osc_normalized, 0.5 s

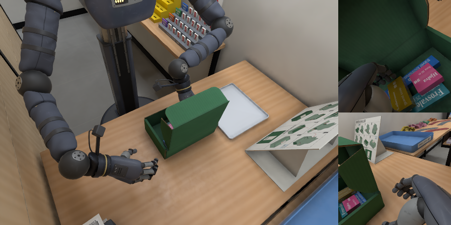R 579 -199 111, -35 63 -69, 88 48 0, 64, tips 15 7 124, 21 87 126, 4 86 125, -13 87 121, -28 89 109. L 502 35 50, 1 0 -100, -100 2 -1, 77, tips 15 0 124, 21 -92 125, 4 -92 125, -13 -93 122, -26 -89 109. Base. Camera 856 -309 734, -50 36 -79, 54 84 4

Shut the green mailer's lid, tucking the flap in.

[0.000, 0.000, 0.000, 0.000, 0.000, 0.000, -0.34, 0.000, 0.000, 0.000, 0.000, 0.000, 0.000, 0.000, 0.000, 0.000, 0.000, 0.000, 0.000, 0.000, 0.000, 0.000, -0.133, -0.015, 0.428, -0.003, -0.037, 0.000, -0.48, 0.000, -0.039, 0.003, 0.000, 0.016, 0.003, 0.000, 0.007, 0.000, 0.000, 0.014, 0.000, -0.005, 0.005, 0.001, 0.000, 0.000, 0.000]
